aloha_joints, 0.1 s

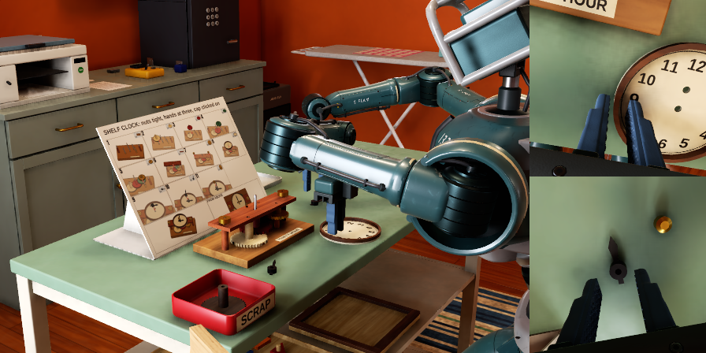R joints 105 48 -111 87 -80 81 -44, 516 -285 45, 0 0 -100, -99 15 0, 33. L joints 100 1 -101 92 100 -79 80, 377 -81 36, 0 0 -100, -17 -99 0, 17. Torso joints 253. Base. Camera -140 1253 604, 44 -85 -30, -89 -46 0
[1.747, 0.014, -1.762, 1.612, 1.747, -1.380, 1.395, 0.15, 1.830, 0.834, -1.937, 1.519, -1.388, 1.411, -0.777, 0.30, 0.253, 0.000, 0.000, 0.000]

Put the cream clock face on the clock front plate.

[1.721, 0.012, -1.783, 1.613, 1.718, -1.358, 1.400, 0.15, 1.830, 0.834, -1.938, 1.519, -1.387, 1.411, -0.776, 0.30, 0.253, 0.000, 0.000, 0.000]
